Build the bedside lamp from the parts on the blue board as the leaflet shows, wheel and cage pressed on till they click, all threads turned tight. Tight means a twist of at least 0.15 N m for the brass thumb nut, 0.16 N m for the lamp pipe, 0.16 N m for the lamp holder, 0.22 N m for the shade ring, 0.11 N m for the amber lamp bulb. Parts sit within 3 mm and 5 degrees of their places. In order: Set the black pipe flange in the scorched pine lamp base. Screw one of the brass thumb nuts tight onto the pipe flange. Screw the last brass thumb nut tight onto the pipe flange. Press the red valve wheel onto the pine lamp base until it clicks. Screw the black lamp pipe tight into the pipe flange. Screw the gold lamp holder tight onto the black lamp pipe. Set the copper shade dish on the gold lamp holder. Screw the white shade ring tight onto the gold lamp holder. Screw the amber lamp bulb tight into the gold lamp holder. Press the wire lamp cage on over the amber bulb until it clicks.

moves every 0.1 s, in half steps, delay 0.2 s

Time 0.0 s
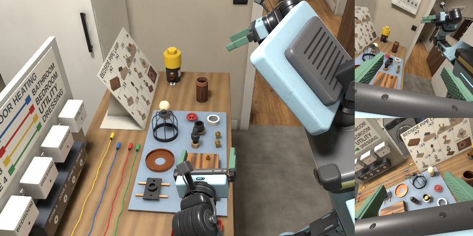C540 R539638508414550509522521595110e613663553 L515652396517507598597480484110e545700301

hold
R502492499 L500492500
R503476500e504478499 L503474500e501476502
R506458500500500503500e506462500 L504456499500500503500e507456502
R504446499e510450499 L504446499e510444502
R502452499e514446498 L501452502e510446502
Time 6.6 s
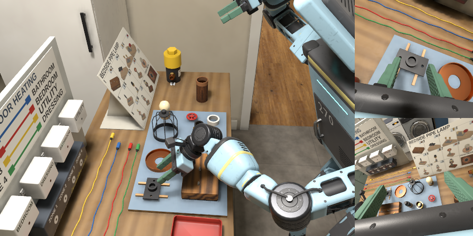C540 R533624531414550489500521598110e599648592 L477714428430571494490499600050e563676371

hold
hold
L493512498
L485524497
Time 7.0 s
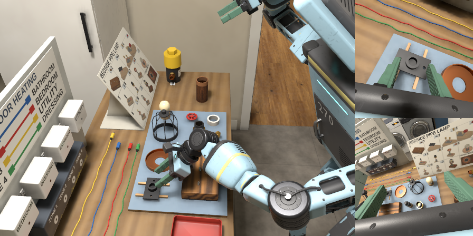C540 R534624531414550489500521598110e599648592 L475716428430571494491499600050e563676372

L477534498
L476534500501500502500
L482528497
L489518499e498496510
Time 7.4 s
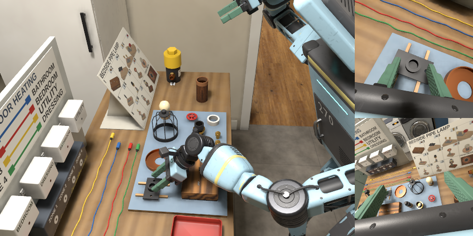C540 R533624531414550489500521598110e599648592 L471723427430571494490499600050e563678376

L493510498
L497502500
hold
hold
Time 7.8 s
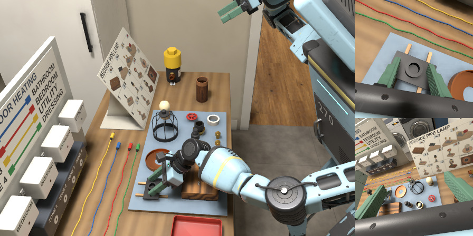C540 R534624531414550489500521598110e599648592 L469725427429571494490499600050e563678377

L500500500500500500469
hold
L498500501
hold
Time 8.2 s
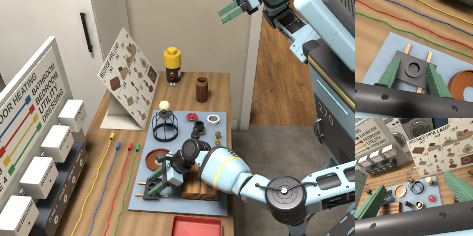C540 R534624531414550489500521598110e599648592 L469725427429571494490498600034e563678377

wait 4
L501496502
L507480502
L515460503
L544448505
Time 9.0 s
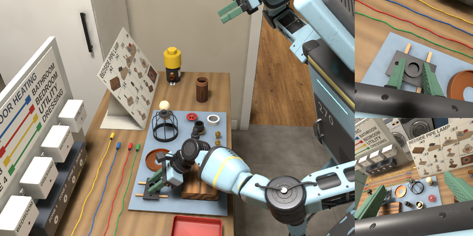C540 R533624531414550489500521598110e599648592 L470725428430571494490499600031e563677377

L573444508
L590448510
L597454512
L601466513e507494471
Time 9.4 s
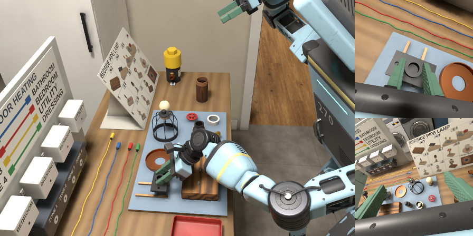C540 R533624531414550489500521598110e599648592 L481714429429570494491498600031e564675368

L598476513
L580490510
L559506507
L534518505
